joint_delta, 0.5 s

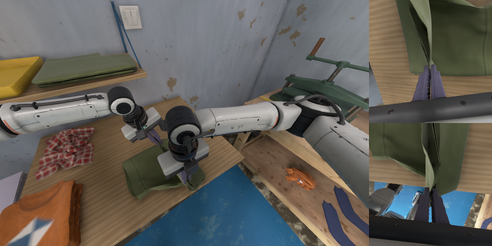R joints 82 18 -87 116 -97 97 -106, 333 -31 950, 2 -4 -100, 41 -91 5, 6. L joints 89 34 -95 102 83 -68 -81, 501 71 949, 20 -24 -95, -47 83 -30, 4. Torso joints 403. Base. Head -6 43. Camera 153 -8 1378, 73 -7 -68, -10 -100 0

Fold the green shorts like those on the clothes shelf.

R460420448469440477555499 L443614474576454604469496 B500500500
